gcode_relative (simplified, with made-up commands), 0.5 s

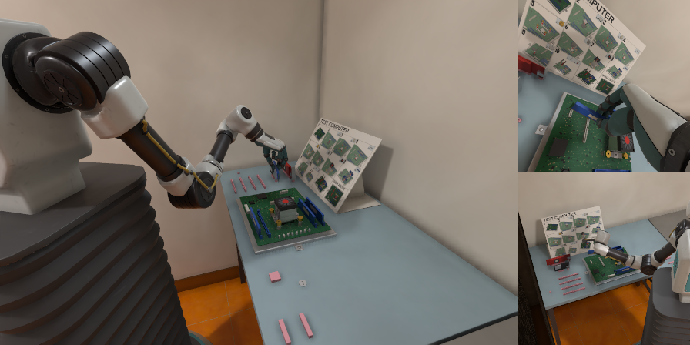R 477 -400 167, 2 -7 -100, 27 -96 7, 2, tips 14 37 124, 23 54 126, 6 55 125, -10 43 56, -22 42 51. Base. Camera -331 -559 510, 88 25 -41, 25 -97 -6

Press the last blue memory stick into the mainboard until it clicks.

G91 G1 X6.1 Y-0.1 Z-3.2 A0.0 B0.2 C0.0 S0.0
M100 (base) -21.0 5.1 -2.9
